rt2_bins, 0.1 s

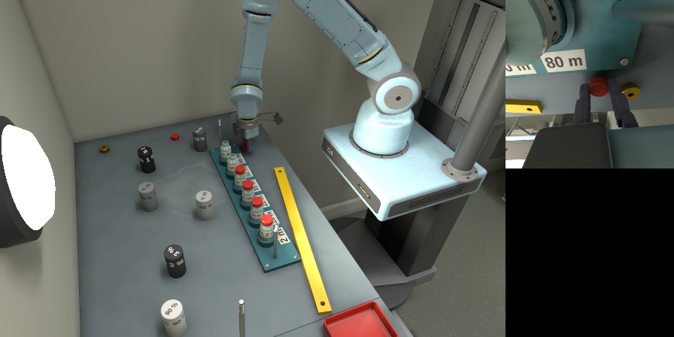R 395 -163 26, -4 -1 -100, 13 -99 0, 25. Camera 710 698 736, -27 -71 -65, -94 35 0

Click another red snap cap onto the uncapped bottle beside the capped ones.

0 132 133 145 128 128 126 203
